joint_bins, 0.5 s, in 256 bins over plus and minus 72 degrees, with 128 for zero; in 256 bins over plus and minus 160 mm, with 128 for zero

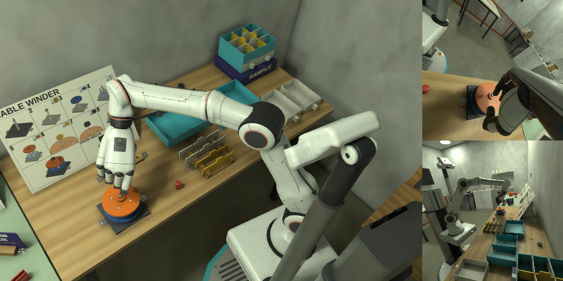R joints -39 27 76 0 107 -158, 417 448 900, 8 11 -99, -91 40 -3, 19, tips 24 38 154, 24 96 156, 9 62 104, -14 57 93, -30 55 84. Torso joints 334. Base. Camera -264 582 1913, 54 -35 -77, -47 -88 7

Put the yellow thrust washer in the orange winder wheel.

148 113 148 146 99 130 38 128 126 129 128 129 129 128 128 129 128 128 130 128 128 128 128 128 128 128
